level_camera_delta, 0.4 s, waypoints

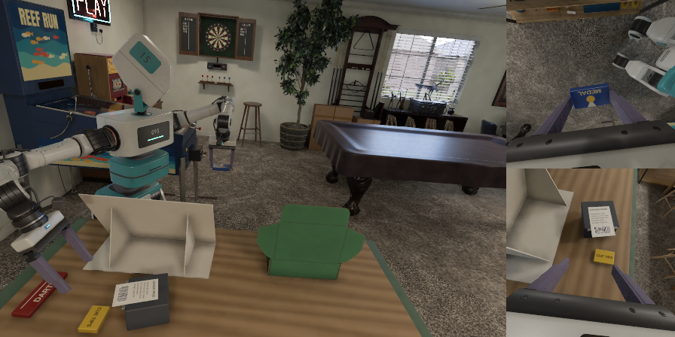R -435 598 600, 47 88 1, 3 0 -100, 105. L -115 551 1342, -2 96 28, -100 0 -7, 89. Base. Camera 1548, 3 38 92, 100 -9 0

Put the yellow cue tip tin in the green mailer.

R539566455501505500500 L501500499500500500490
